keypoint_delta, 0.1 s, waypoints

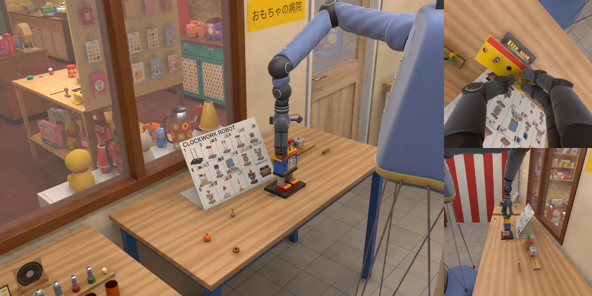R 214 804 1672, 0 100 0, -15 0 -99, 11, tips 0 -17 175, 15 17 177, -15 16 177. Base. Camera 1000, -2 42 91, 100 5 0

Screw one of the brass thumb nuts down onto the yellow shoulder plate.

R500501500501500488497500511t500526487i500479491m500481492 B500500500
